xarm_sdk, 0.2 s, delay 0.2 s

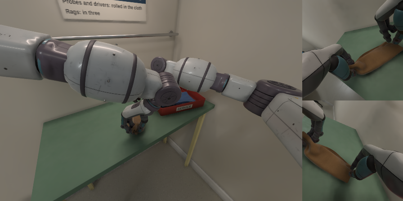R 814 -123 52, 0 0 -100, 27 96 0, 0, tips 21 45 154, 24 71 156, 8 54 93. L 625 -67 53, 1 0 -100, -42 -91 0, 5, tips 22 -46 153, 30 -71 154, 6 -72 154. Base. Head -17 33. Camera 267 -26 437, 80 -25 -54, -29 -96 0
right.set_servo_cartesian([813.9, -123.5, 52.1, 179.9, 0.0, 164.3])
right.set_gripper_position(0)
right.move_thumb(21.1, 45.4, 154.2)
right.move_index(24.1, 70.6, 156.1)
right.move_middle(8.0, 53.9, 93.3)
left.set_servo_cartesian([625.5, -67.1, 53.5, -180.0, -0.5, -24.8])
left.set_gripper_position(38)
left.move_thumb(21.6, -46.0, 152.8)
left.move_index(30.1, -71.0, 154.2)
left.move_middle(5.9, -72.2, 154.2)
base.move(0.0, 0.0, 0.0)
head.move(-17.0, 33.0)

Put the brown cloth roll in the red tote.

right.set_servo_cartesian([813.6, -122.2, 53.9, 179.9, -1.4, 164.3])
right.set_gripper_position(416)
right.move_thumb(21.0, 4.1, 153.7)
right.move_index(21.4, 111.0, 154.8)
right.move_middle(8.0, 53.9, 93.5)
left.set_servo_cartesian([625.0, -67.0, 48.5, -179.8, -1.4, -24.9])
left.set_gripper_position(0)
left.move_thumb(21.7, -50.5, 151.5)
left.move_index(29.9, -68.3, 153.4)
left.move_middle(6.0, -70.0, 153.4)
base.move(-0.1, 0.0, 0.0)
